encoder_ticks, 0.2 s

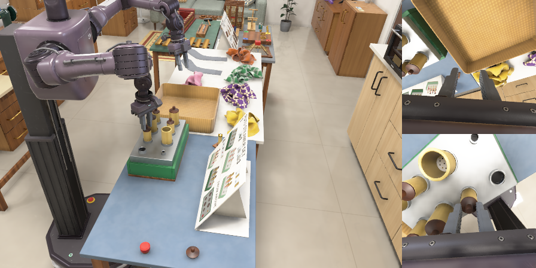R joints 104 18 -114 121 -67 2 49, 339 -37 188, 0 0 -100, -63 -78 0, 24. L joints 121 70 -115 110 -75 11 90, 483 308 306, 20 -17 -96, 66 76 0, 36. Torso joints 799. Base. Camera 537 -1143 937, 2 81 -58, 100 -1 3
3236,2257,756,3422,1287,2074,2604,24,3425,2850,741,3303,1192,2176,3067,36,799,0,0,2048

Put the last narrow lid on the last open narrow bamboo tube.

3237,2258,758,3424,1286,2075,2605,24,3425,2850,741,3303,1192,2175,3067,36,799,0,0,2048
